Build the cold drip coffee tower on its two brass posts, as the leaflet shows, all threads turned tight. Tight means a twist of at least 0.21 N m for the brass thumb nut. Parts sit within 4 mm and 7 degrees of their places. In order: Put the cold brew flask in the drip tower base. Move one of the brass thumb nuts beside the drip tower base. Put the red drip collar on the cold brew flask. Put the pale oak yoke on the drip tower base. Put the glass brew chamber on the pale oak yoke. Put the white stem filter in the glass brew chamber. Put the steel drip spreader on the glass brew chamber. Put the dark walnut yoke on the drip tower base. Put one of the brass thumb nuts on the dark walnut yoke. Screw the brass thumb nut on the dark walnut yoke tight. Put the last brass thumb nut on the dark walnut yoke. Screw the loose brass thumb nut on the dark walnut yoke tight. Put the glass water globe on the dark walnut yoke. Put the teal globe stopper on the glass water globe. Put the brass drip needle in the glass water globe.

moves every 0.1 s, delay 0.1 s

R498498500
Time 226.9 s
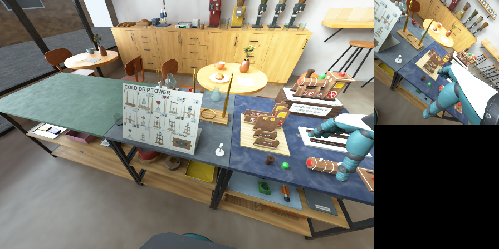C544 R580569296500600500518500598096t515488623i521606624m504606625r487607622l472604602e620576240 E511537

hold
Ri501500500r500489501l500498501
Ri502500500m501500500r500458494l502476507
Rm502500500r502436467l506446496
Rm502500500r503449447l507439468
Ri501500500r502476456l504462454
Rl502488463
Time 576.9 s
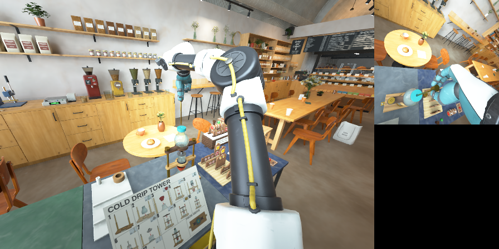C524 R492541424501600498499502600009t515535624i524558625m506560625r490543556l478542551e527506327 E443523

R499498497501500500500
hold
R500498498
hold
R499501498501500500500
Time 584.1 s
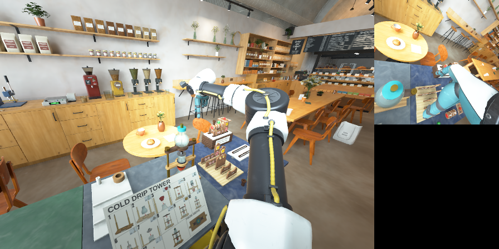C524 R515563433500600500499500600096t515488623i524602626m506606626r490540566l478539560e551527334 E443523

done
